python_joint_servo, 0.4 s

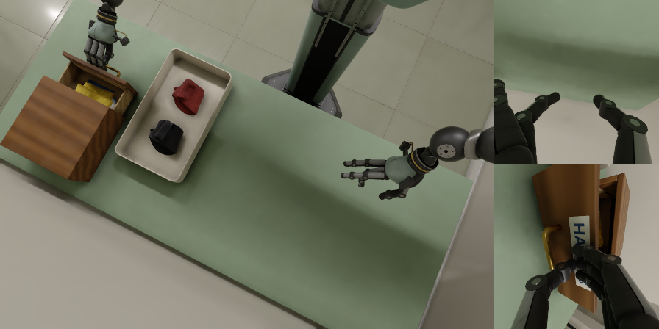R joints 26 67 -116 45 55 7 115, 429 -693 868, 84 1 -54, 54 0 84, 0, tips 0 -9 144, 23 2 146, 0 6 145, -23 4 146. L joints 11 79 -43 132 -39 -38 23, 426 296 1002, 49 -13 -86, 4 99 -13, 52, tips 0 36 145, 23 -102 129, 0 -34 147, -23 -103 129. Torso joints 909. Base. Camera 622 -5 1783, -12 -6 -99, -46 89 0
right.servo_j([0.457, 1.168, -2.019, 0.777, 0.954, 0.115, 2.012])
right.gripper.move(0.000)
right.move_thumb(0.000, -0.009, 0.144)
right.move_index(0.023, 0.002, 0.146)
right.move_middle(0.000, 0.006, 0.145)
right.move_ring(-0.023, 0.004, 0.146)
left.servo_j([0.199, 1.380, -0.742, 2.307, -0.673, -0.667, 0.406])
left.gripper.move(0.052)
left.move_thumb(0.000, 0.036, 0.145)
left.move_index(0.023, -0.102, 0.129)
left.move_middle(0.000, -0.034, 0.147)
left.move_ring(-0.023, -0.103, 0.129)
torso.move(0.909)
base.move(0.000, 0.000, 0.000)

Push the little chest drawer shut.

right.servo_j([0.503, 1.127, -1.988, 0.716, 0.881, 0.154, 2.019])
right.move_thumb(0.000, -0.008, 0.143)
right.move_index(0.023, 0.003, 0.146)
right.move_middle(0.000, 0.009, 0.147)
left.servo_j([0.201, 1.378, -0.742, 2.305, -0.677, -0.667, 0.407])
left.gripper.move(0.053)
left.move_middle(0.000, -0.034, 0.146)
